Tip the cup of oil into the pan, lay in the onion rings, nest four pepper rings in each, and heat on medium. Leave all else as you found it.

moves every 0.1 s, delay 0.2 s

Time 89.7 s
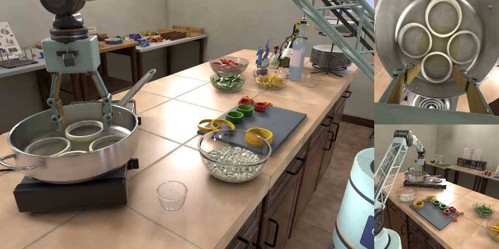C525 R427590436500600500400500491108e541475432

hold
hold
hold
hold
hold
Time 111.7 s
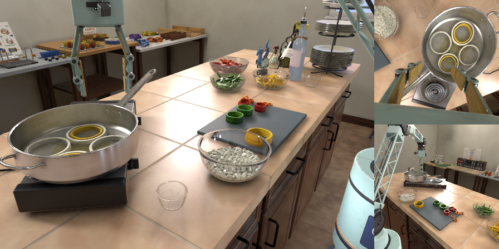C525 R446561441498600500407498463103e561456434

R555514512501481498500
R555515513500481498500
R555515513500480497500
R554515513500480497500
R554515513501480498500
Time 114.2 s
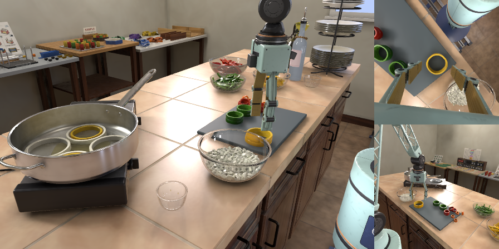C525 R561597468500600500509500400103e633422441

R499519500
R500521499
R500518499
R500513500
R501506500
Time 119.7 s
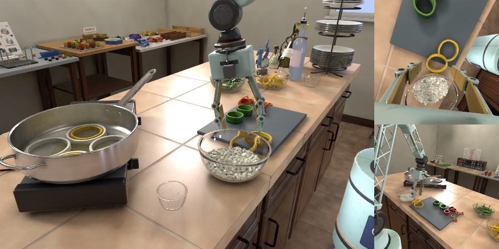C525 R542600458519598492592480467103e605431444

R501506499
R503513498501500500500
R504520498502500500500
R504521498503499500500
R503518498
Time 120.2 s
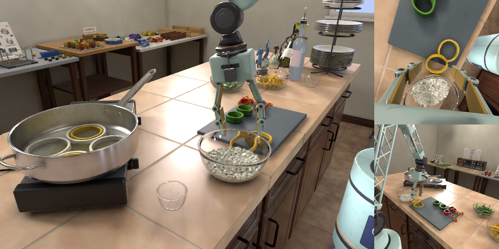C525 R544604458518598493592480467103e602432445

R503513498
R502507500
hold
hold
hold
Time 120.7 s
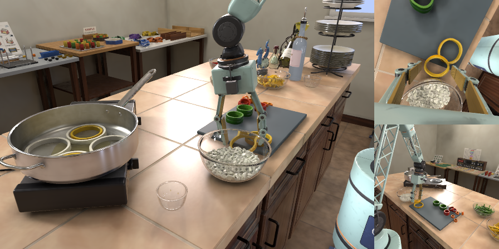C525 R545610457519598495592481467103e599433445

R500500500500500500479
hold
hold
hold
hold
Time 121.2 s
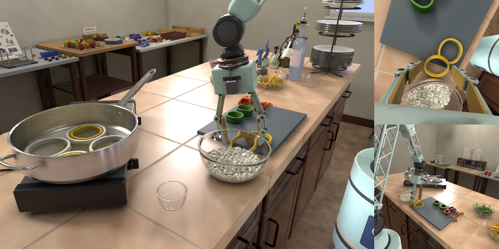C525 R545610457518598495592481467099e599433445

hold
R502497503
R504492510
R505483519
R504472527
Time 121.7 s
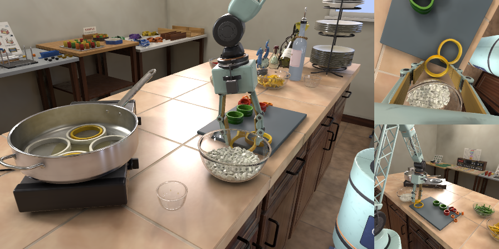C525 R545610458519598495592481467086e599433445

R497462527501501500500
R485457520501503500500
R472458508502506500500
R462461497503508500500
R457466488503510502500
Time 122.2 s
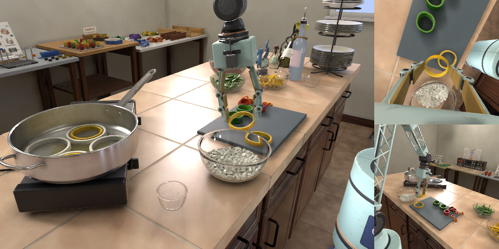C525 R541590469516599494591483463087e611429446

R454471482503512503500
R452475479502513504500
R450478478501514505500
R450481478500514505500
R449482478500514506500
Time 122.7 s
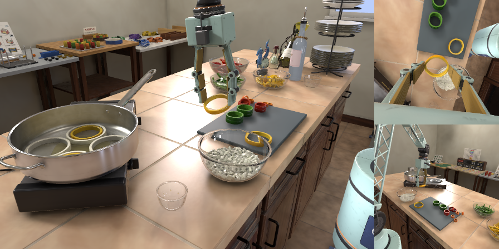C525 R520576462512599497583488446086e608429442

R448484477500513506500
R448486477500513506500
R447489477500514506500
R447489476500514506500
R447491476500513506500
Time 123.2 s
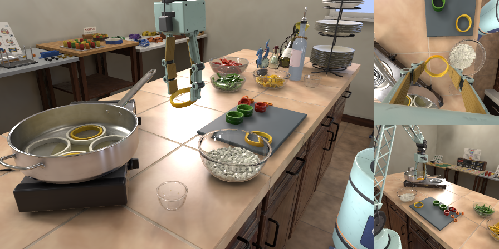C525 R492567450504600497566495425086e595434438

R447492476500513506500
R447494476499514506500
R447495476499514507500
R446496476499513507500
R446498475499513507500
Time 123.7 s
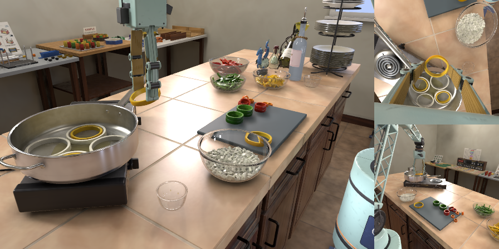C525 R465562439496600498546500411086e581442434

R446501476499514507500
R446504476498514507500
R446508476498513507500
R446514476498513507500
R450521477498511506500
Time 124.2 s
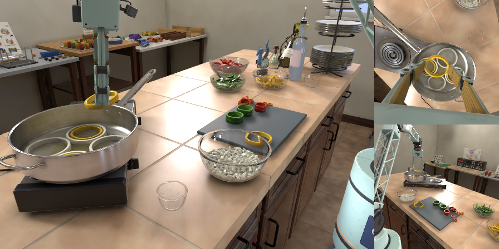C525 R441562429489599498526501403086e567451430

R452529479498509506500
R457534481499507505500
R462537482499504504500
R470534485
R480528490
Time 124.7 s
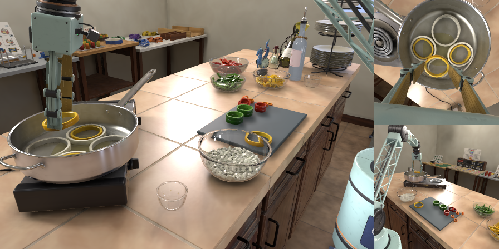C525 R417574419484599499509500400086e549467425

R490518494
R496508497
hold
R500500499500500501500
hold
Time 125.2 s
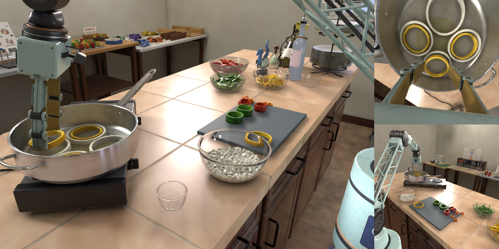C525 R410584415481598498509500400086e541476422

hold
R499505499
R499510498
R499513498
R499511499
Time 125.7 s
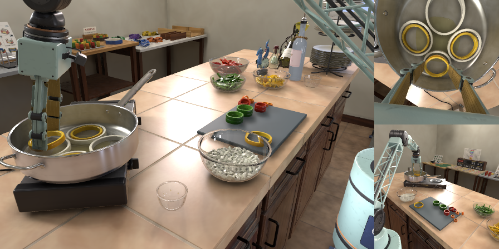C525 R410586415481598498509500400086e540476422

R500506500
R500503500
hold
hold
hold
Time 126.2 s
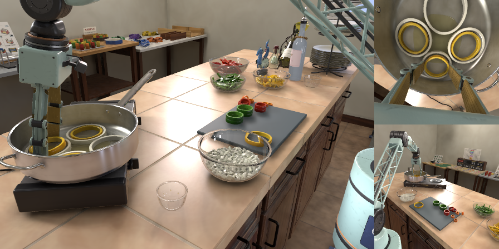C525 R410589415481598498509500400086e540477422

hold
R500501500500500500517
hold
hold
hold
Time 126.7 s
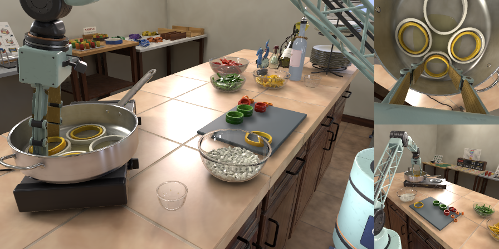C525 R410589415481598498509500400086e540477422

hold
hold
R502496501
R505489502
R514480505
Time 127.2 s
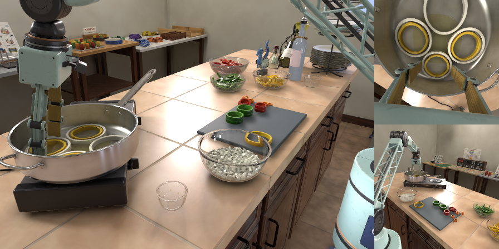C525 R410589415481598498509500400103e540477422

R525473509
R535468512
R541466515500500499500
R544469516500500497500
R545471516
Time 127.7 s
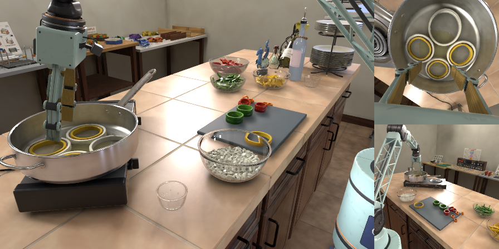C525 R423576419480598498509500400103e554462425

R547474516500500496500
R549477516501500495500
R550483518
R551489518501500495500
R553494519500500495500
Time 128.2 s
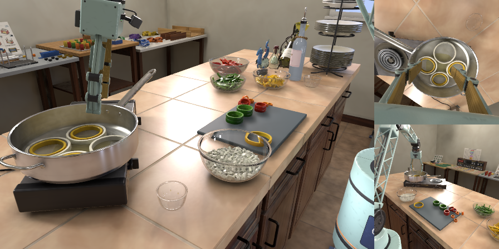C525 R447563428482598498509500400103e575445429

R553499518500500495500
R553502519500500495500
R552506518501500495500
R551510518501500495500
R551514518501500495500
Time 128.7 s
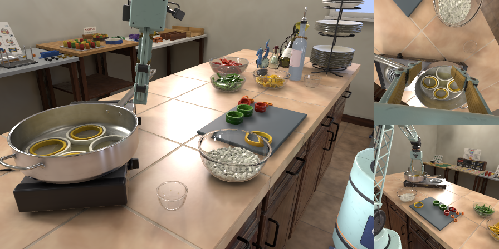C525 R474563437486599498509500400103e595434432

R551516518501500495500
R551517517501500495500
R551517517501501495500
R550517517
R550517518500500495500
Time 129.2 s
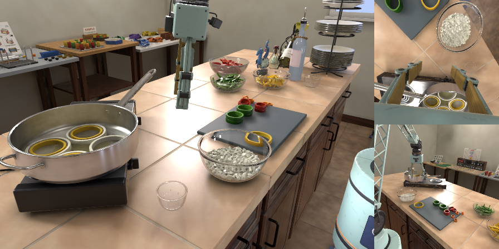C525 R498570445490599499509500400103e608429435

R550517518
R550518518501500495500
R550518517
R550518517501500496500
R551518518501500496500
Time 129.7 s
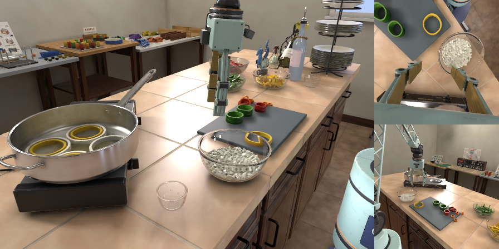C525 R526580455494600499509499400103e623424437

R549518518501500496500
R549520518501500496500
R546523516
R542526514502500497500
R531526511
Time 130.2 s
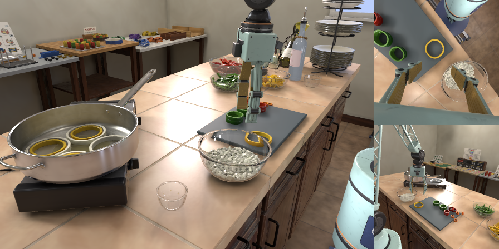C525 R549589463497600498509498400103e631422439

R517524507
R507517503
hold
hold
hold
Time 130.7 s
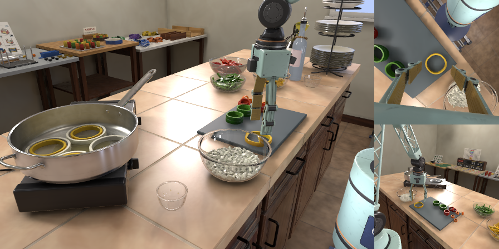C525 R561600467499600499509499400103e630423442

hold
hold
hold
R499500499
hold
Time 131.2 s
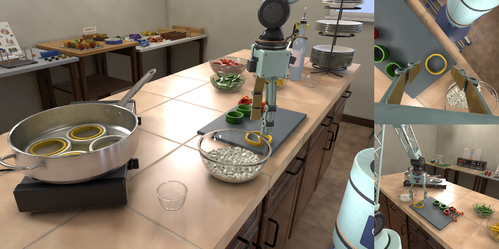C525 R561600467500600500509500400103e629423442

hold
hold
R500506501
R500513501
R500520502
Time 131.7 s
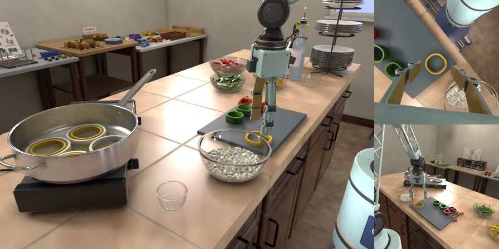C525 R560601467500600500509500400103e629423442

R500521501
R501518501
R501513500
R500506501
hold
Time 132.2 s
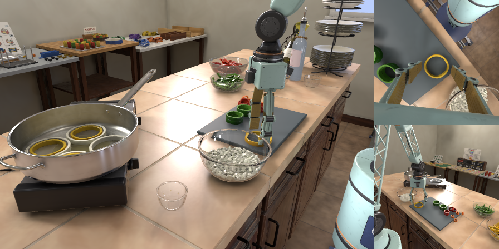C525 R561610467500600500509500400103e621426445

R500500500
hold
R500500500500500500479
R500500500
hold
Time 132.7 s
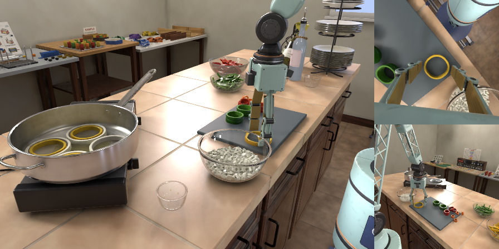C525 R560611468500600500509500400103e619426446

hold
hold
hold
R500499500
R500491500
